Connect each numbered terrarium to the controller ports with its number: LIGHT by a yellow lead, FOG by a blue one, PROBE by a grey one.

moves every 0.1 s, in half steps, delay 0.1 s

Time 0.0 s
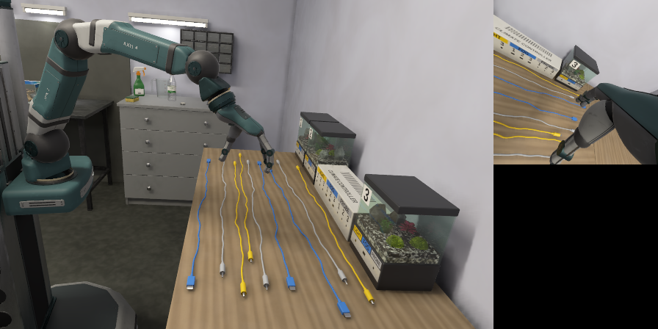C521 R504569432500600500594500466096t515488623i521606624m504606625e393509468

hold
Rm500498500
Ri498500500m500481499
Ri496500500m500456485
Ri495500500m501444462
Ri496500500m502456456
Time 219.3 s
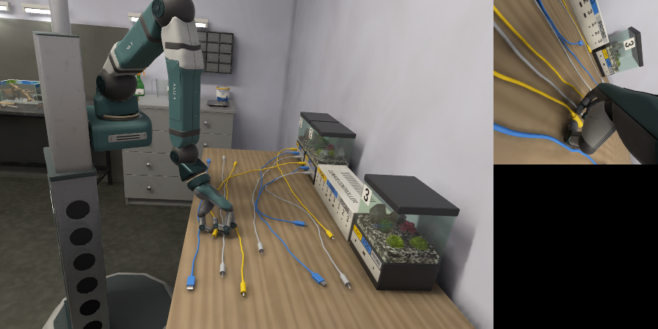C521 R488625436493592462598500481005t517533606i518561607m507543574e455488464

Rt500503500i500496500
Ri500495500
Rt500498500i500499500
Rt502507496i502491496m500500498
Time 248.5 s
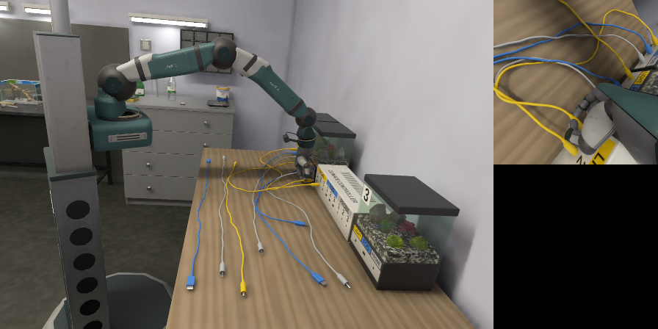C521 R564618520522579442497560580001t517534607i519554609m506545562e482512518

R510500502
R510500500
R510500500
R510500500
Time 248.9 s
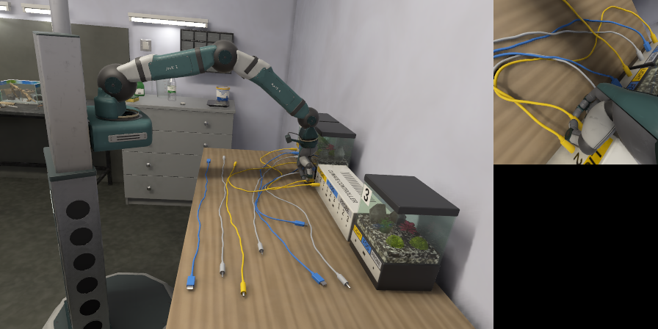C521 R566618520522579442497560580001t517534607i519554609m506545562e483514518

R508500502
R506498501
Rt502512493i504484489
Rt502514491i504482486
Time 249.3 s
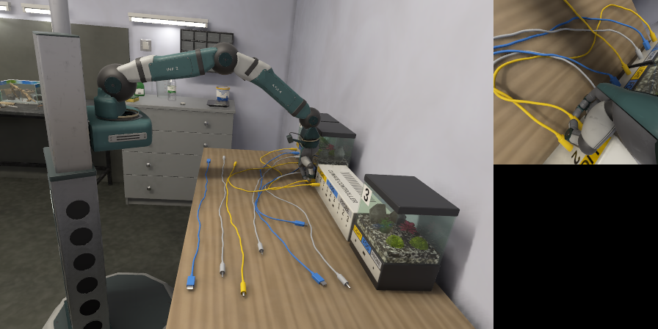C521 R567618521522579442497560580001t518534607i519554609m506545562e483516518

Rt502517489i505480484
Rt502519487i505478482
Rt503522485i506476479
R504498501500498498500
R504498501499496494500
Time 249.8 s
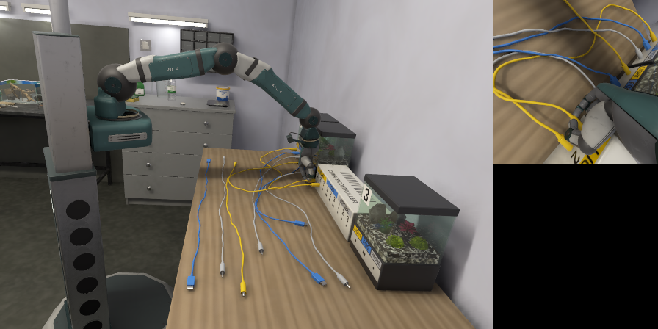C521 R567618521522579442497560580000t518534607i519554609m506545562e483516518

R506496501500496492500
R506494501499496494500
R510494502
R512494501
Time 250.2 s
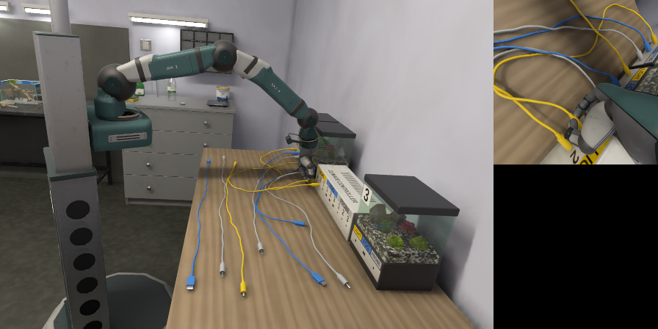C521 R567618521527578443497560580000t518534607i519554609m506545562e483514518

R516494501500500498500
R516492500
R518492500
R520492500
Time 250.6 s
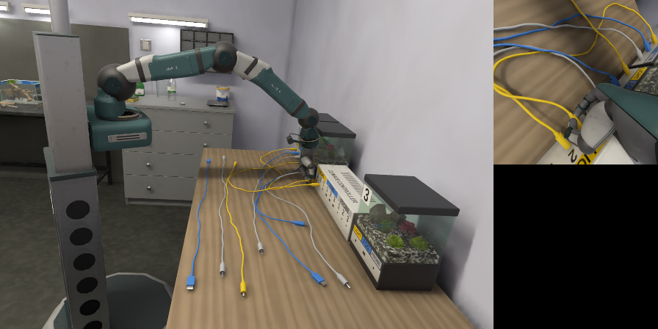C521 R568618521527578443496560580000t519535606i519554609m506545562e483515518

hold
R514494501
R506494499
R500494500
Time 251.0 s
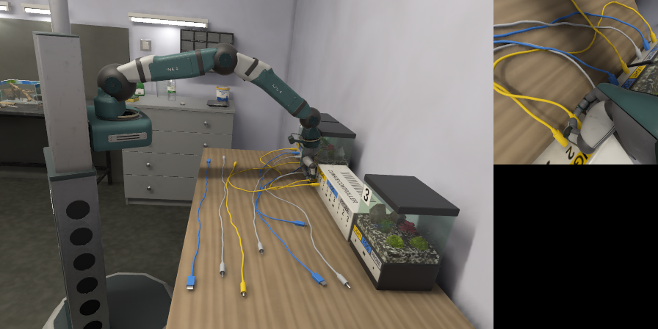C521 R570618521527578443496560580000t520535606i519554609m506545562e483516518

hold
hold
R500498500t501517489i504480485
R498500500500500500500t500506497i501492496
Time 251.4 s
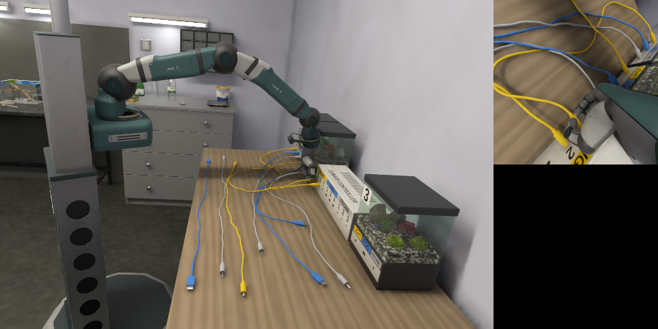C521 R569618521527578443497560580000t519535606i519554609m506545562e483515518

Rt500499500i500501500
R498498502t501496500i500503500
R497498503t501495500i500504499
R495496503t499491500i499511498m500499505
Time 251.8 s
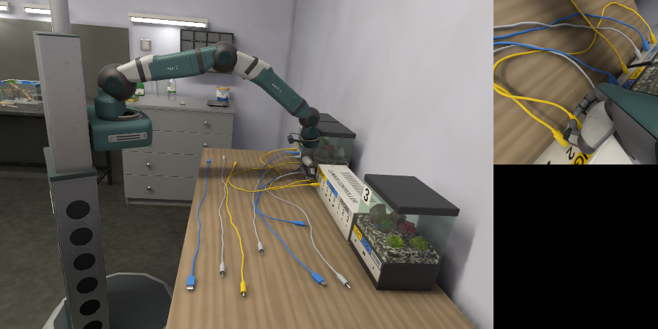C521 R569617521527578443497560580004t519532607i518557610m506545562e483515518

R493492503t498494500i499509498m500498507
R490488500t498500500i499505499m500499508
R480478500m500499507
R468466495m500500505
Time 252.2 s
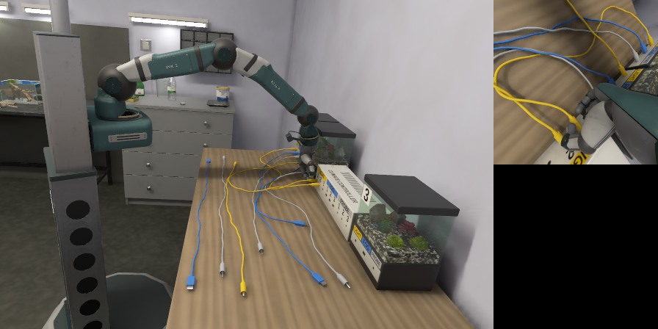C521 R567615521528578443497560580013t518527607i518565608m506543569e482512518

R466460476501504496500
R469464452502512492500t500501500m500500502
R476476423503522486500
R481488398504530480500
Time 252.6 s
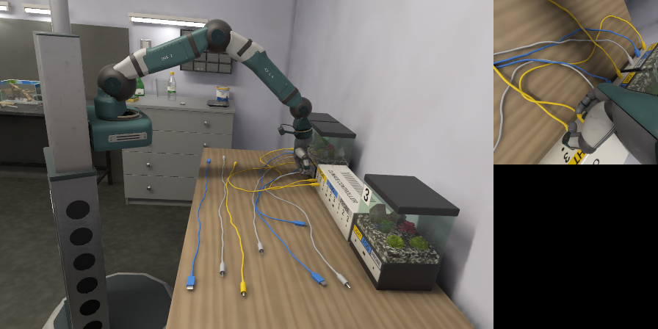C521 R561608514528577442504559581010t518529607i517565608m506543574e477500515

R483494384505534479500
R484498378505536477500
R488500377505536477500
R491498375503536476500
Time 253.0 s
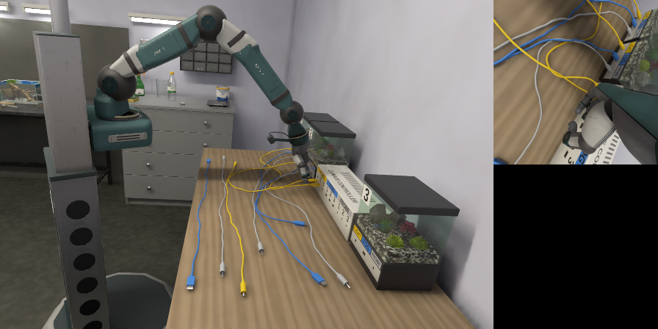C521 R558607493526575439530554579009t518530607i517565608m506543574e473492504

R493500374503536476500
R495500372502536474500
R495500374502534474500
R495500374502534474500
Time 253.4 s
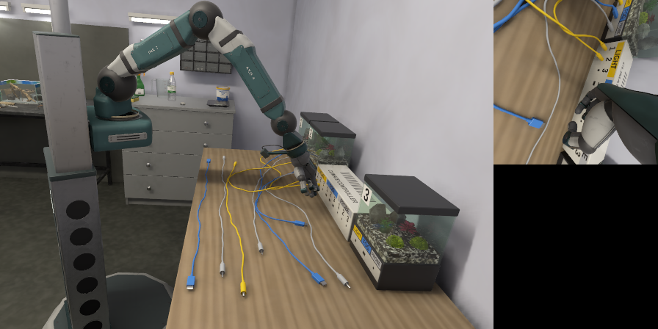C521 R556607463522572434562542566009t518530607i517565608m506543574e471490492

R495500374500532473500
R495502374500530473500
R492506376499530475500
R490512377499530475500
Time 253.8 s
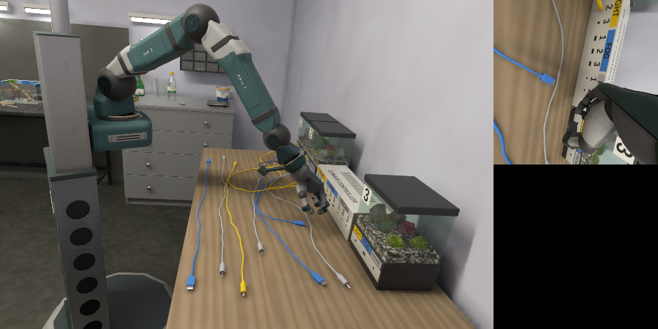C521 R555607437519569430583527549009t518530607i517565608m506543574e469493481

R486522378498528473500
R483530382498526473500
R482534387497524475500
R483532398496522479500
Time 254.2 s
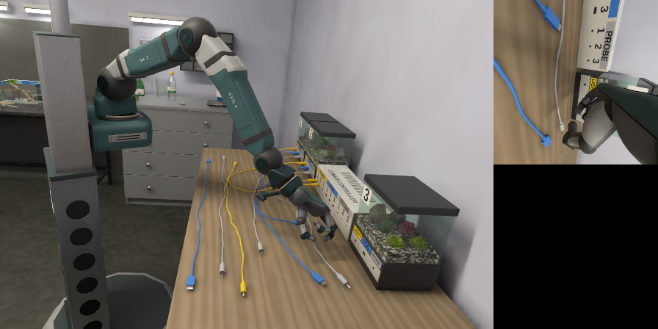C521 R553611414517566427594512532009t518530607i517565608m506543574e469502469

R488524424498516483500
R492516453498510489500
R496508479497504495500
R498502491
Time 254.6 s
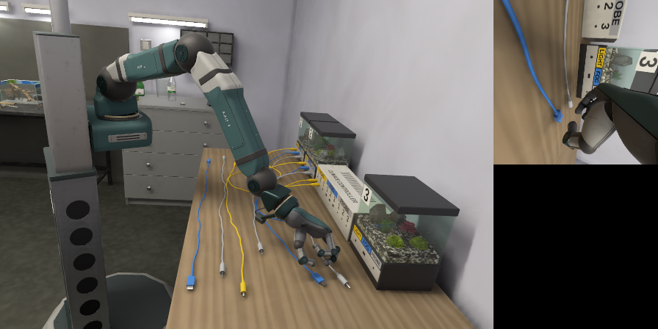C521 R550616397515563424598500520009t518530607i517565608m506543574e469511461

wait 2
R500500500
hold
R500502500t500496500i500504500
R500512500
R500522500
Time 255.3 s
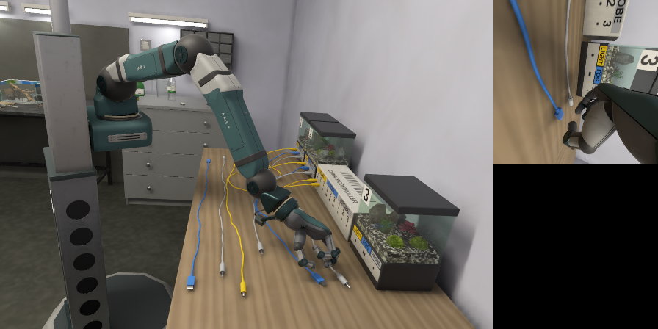C521 R550616396515562423598500520010t518529607i517565608m506543574e469512460

R498530500
R498530500
R500524502500500498500
R500518502
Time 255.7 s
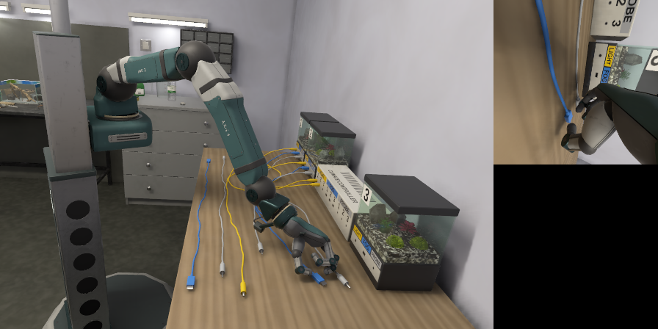C521 R550622396515562423598501520015t518526607i517569608m506543574e470516459

R500512500
hold
R500506500t500499500
hold
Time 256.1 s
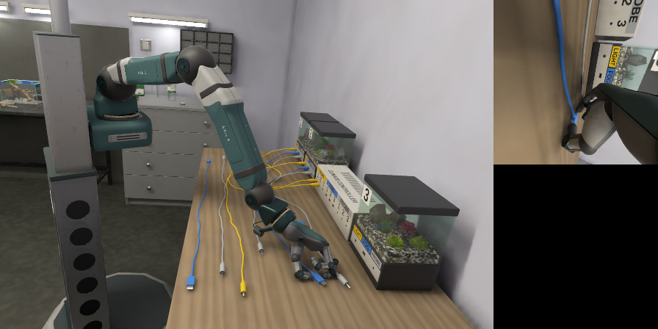C521 R550624396516562423598500520015t517526606i517569608m506543574e470518459

hold
Rt501504501i500495500
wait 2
Rt501503500i501495500
Ri500495500
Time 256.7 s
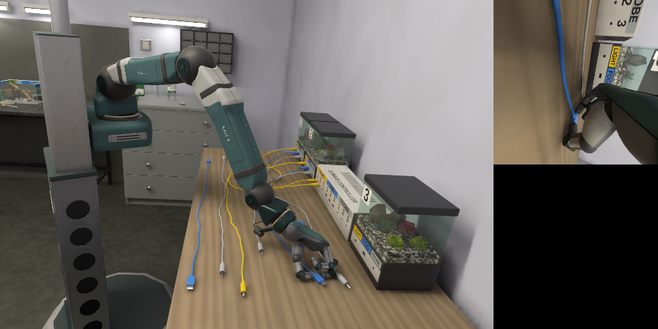C521 R550624396516562423598499520011t516528607i517565608m506543574e470519459

Rt501498500i501495500
Ri501495500
Ri501495500
Rt500498500i500495500
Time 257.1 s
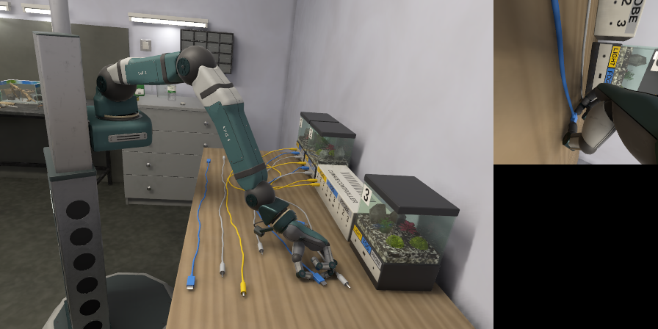C521 R550624396516562423598499520009t517528606i518561608m506543574e470519459

Ri501494500
Ri501494500
Ri501494499
Ri501494499
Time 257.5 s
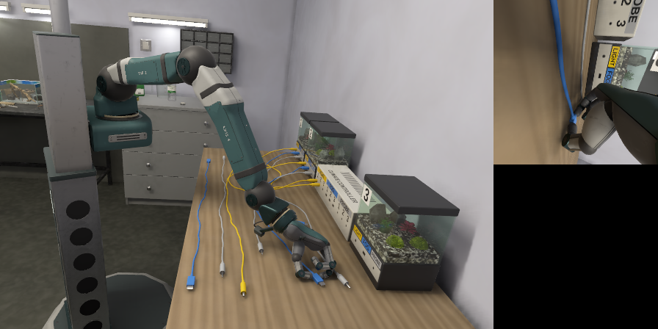C521 R550624396516562423598499520009t517526606i518557609m506543574e470518459

Rt501505499i501495497
Rt502515495i503487492m500500498
Rt502523489i504481485m500500497
Rt502523487i505478482m500500497
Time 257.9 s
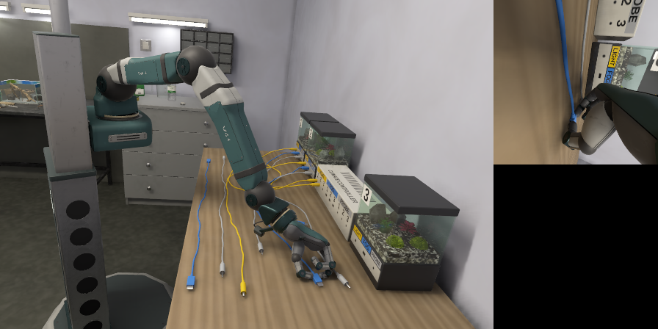C521 R550624396516562423598499520005t518530606i518557609m506543573e470518459

Rt502524486i506475480m500500497
Rm500500497
Rm500500497
hold
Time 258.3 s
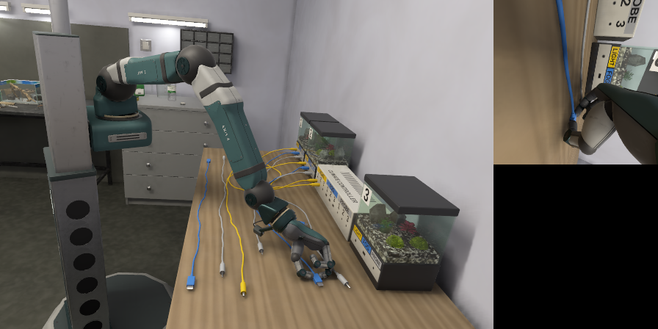C521 R550623396516562423598499520004t518531607i519557610m507543570e470518459

R500502498i506474479m500500497
R500492500
R492478508500498502500
R480464526499496506500t502519487i506476480m500500497
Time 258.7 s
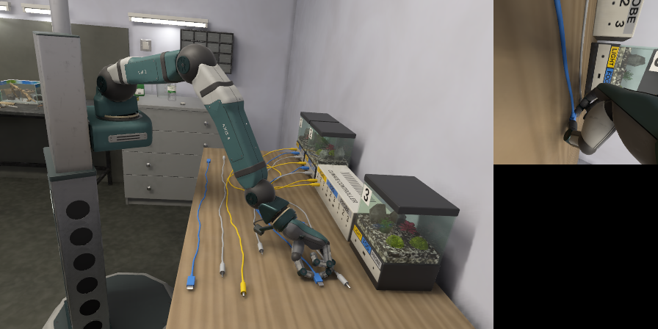C521 R550623397515562423598500520004t518532607i518558610m507543566e470517459

R467458550497490514500t501515490i505479484
R454460572496486520500t500511493i504482488m500500497
R442464586495482521500t500513491i505480486m500501498
R437466593495480521500t500515490i505478484
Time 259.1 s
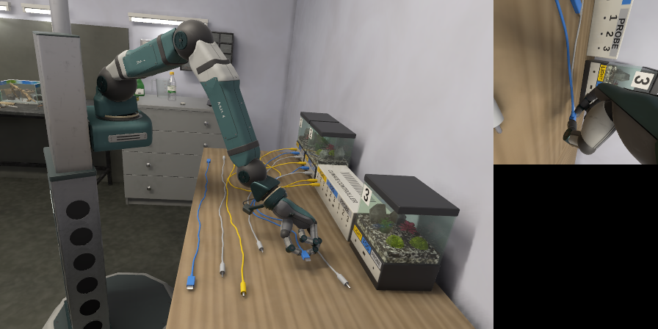C521 R542614409516562423596510528004t519532608i518558610m507543563e467504464

R436474596495478523500t500518488i506476481m500502499
R435484598495476523500t500520486i506475479m500501500
R433492598495476523500t501522485i507473477
R433496598495474523500
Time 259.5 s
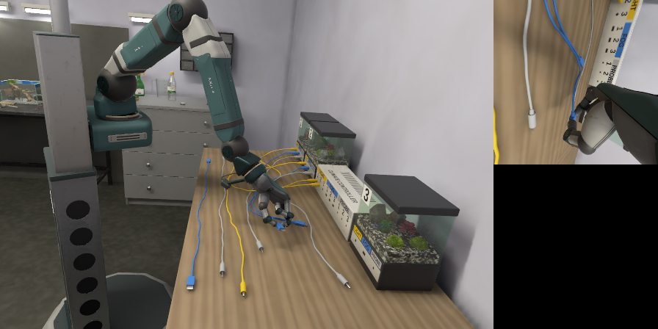C521 R528609429519561423587527542004t519532607i518558610m507545562e462489473

R433500600495472523500
R433502602495470523500
R433504600495468523500
R433508600493468521500
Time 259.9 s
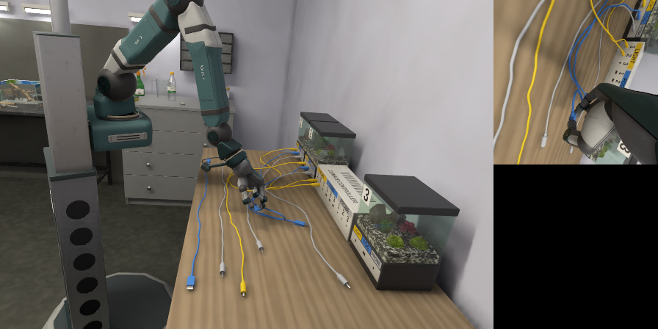C521 R514609450525561424570542557004t519532608i518558610m507545562e458480482

R433512600493466521500
R433516598493464521500
R436516576493466523500
R438512538492472527500
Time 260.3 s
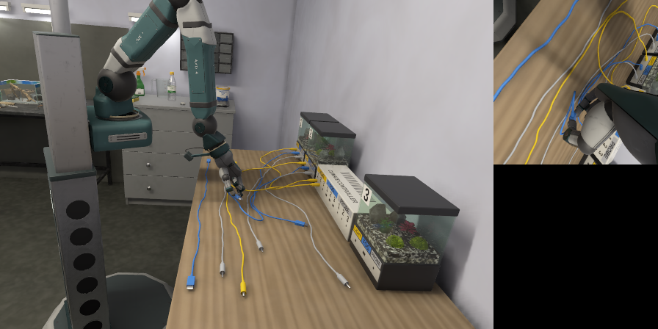C521 R500612471534561429547555569004t519532608i518558610m507545562e456475491

R443506488493480531500
R445502441492488535500
R450502409496492538500
R450504393500496539500
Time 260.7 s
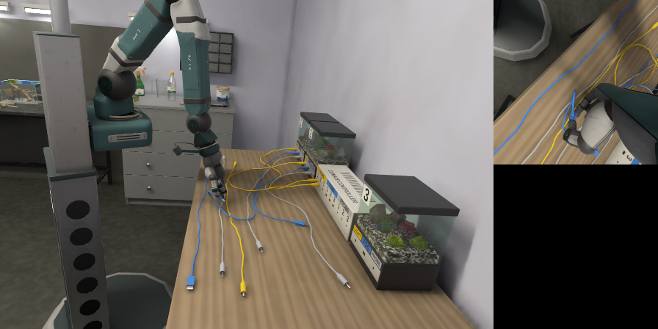C521 R487613465530565430523567571004t519532608i518558610m507545562e452472490

R457510390504494536500t500522484i507473476
R468516395509492535500
R499516403510486529500
R539514414511480525500
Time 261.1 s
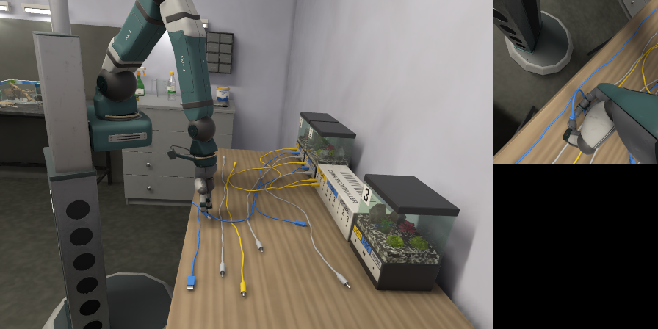C521 R480616445516573434501567574004t519532608i518558610m507545562e449474477

R569512429512476521500
R587514441511476517500t499519486i506475479
R579516458508480512500t499522485i506473477
R555514473505486507500i507473476
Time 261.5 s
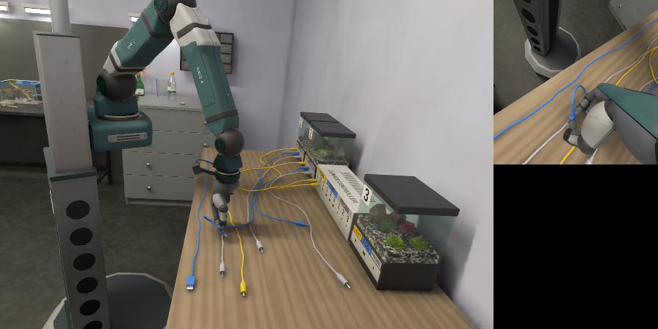C521 R495619431515580442478560577004t519532608i518558610m507545562e455484468

R530508486502492502500
R513504495t500520486i506474478
Rt500516489i505477482m500500499
R502502500500500500500t499512492i504480485m500501498
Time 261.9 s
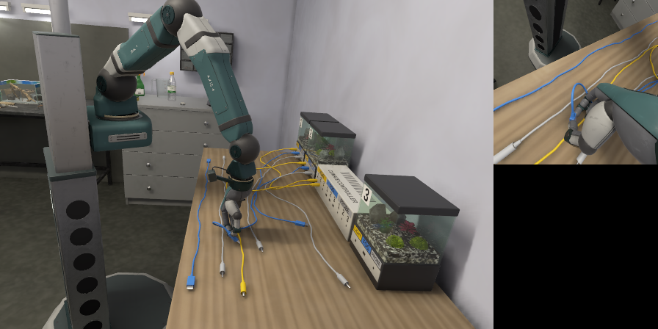C521 R501621428517582445473558577004t517532608i518558611m507545562e460491466

Ri505479485m500501499
Rt499514490i505477482
Rt500517489i505476480m500499501
Rt500509495i503486491
